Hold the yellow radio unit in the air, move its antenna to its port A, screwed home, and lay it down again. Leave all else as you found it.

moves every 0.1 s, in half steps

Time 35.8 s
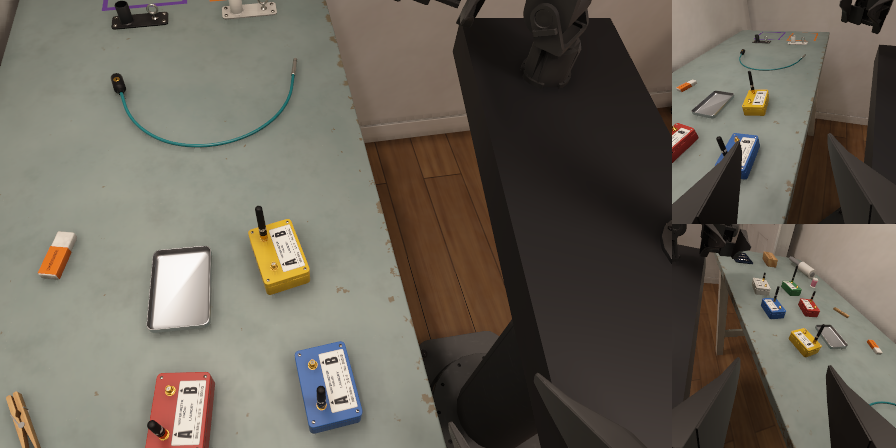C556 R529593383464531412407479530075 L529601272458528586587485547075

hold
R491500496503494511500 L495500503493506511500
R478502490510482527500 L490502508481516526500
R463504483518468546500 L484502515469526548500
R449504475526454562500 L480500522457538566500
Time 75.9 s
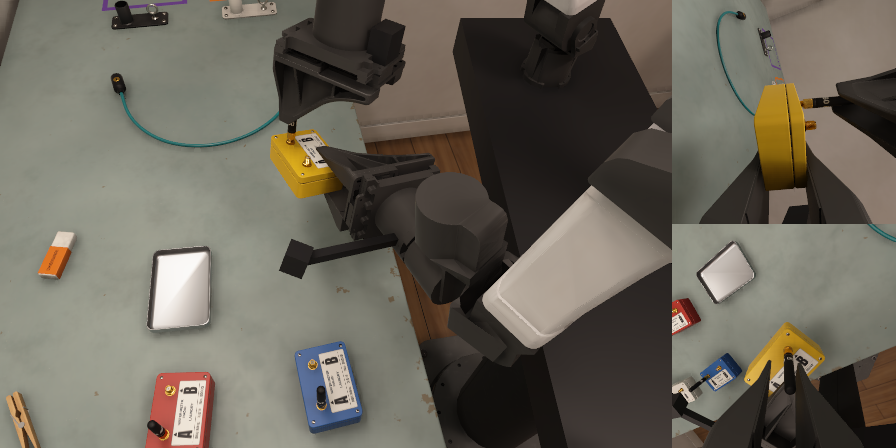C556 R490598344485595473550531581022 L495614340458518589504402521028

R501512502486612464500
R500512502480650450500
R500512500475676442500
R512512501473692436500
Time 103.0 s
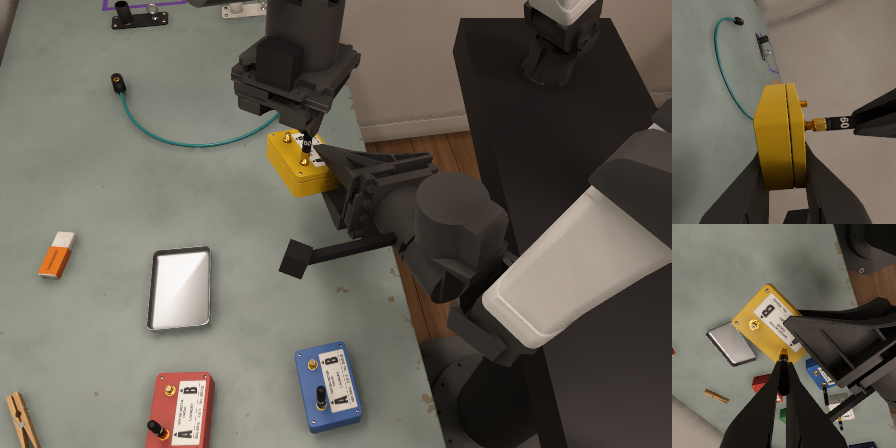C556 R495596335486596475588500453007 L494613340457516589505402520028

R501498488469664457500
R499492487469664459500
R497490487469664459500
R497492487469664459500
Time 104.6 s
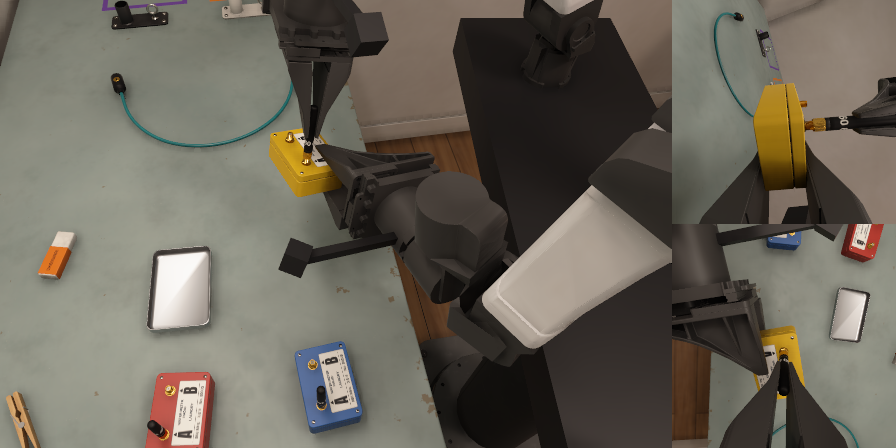C556 R496595335486594470403481487007 L495614340458517589505402521028

hold
hold
R502492490496506501515
hold
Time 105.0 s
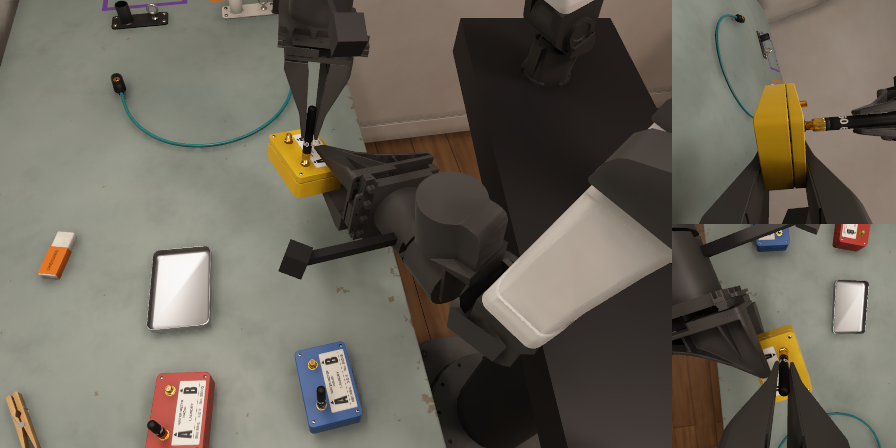C556 R495595334486594470401484497020 L494614340458517589505402521028

hold
hold
R503494497499494504500
R501500502506464510500
R500506508516424520500
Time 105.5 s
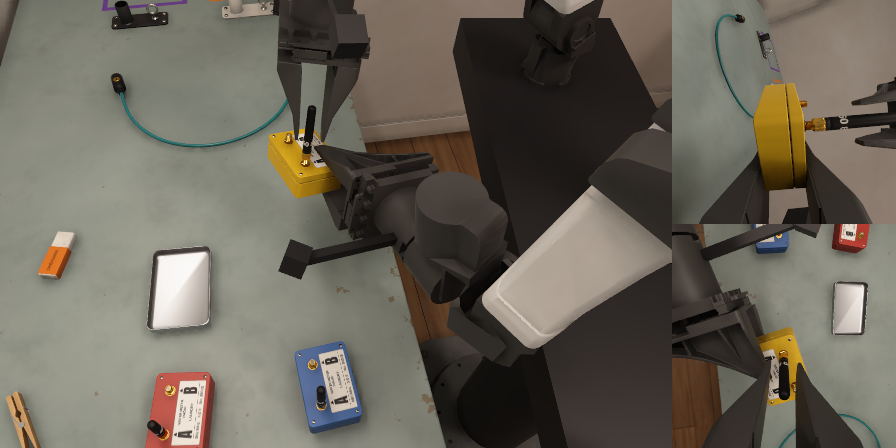C556 R495595334486594470401484496022 L494614340458517589505402521028

R502508509523380532500
R501510504528344544500
R504514507533320551500
R509516513536306554500
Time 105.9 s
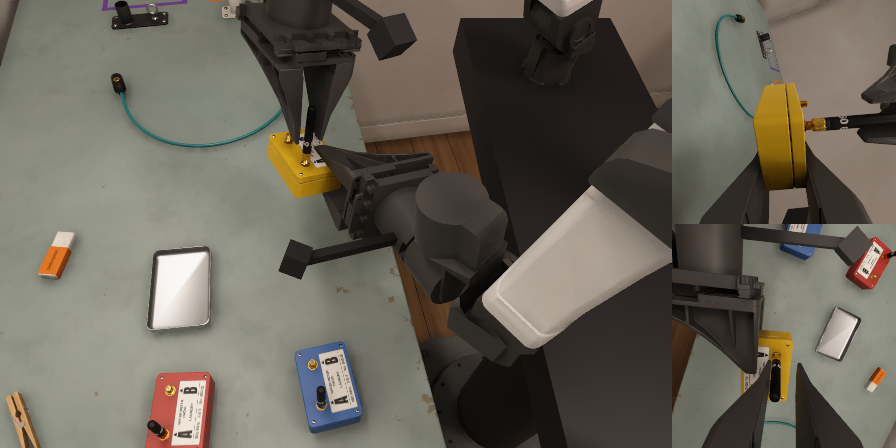C556 R495594333485594470417472452022 L494614340457517589504402521028

R511516515535298556500
R508514516537294559500
R507512514535292558500
R504510516537292559500
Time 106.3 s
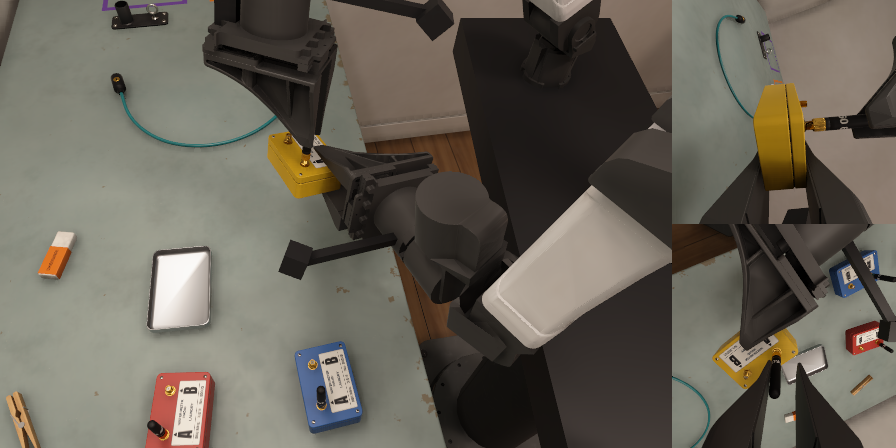C556 R496595333486595471485469406022 L494614340457517589504402521028

R499504514536292563500
R495496513533292566500
R489494510533292568500
R488492507531292565500
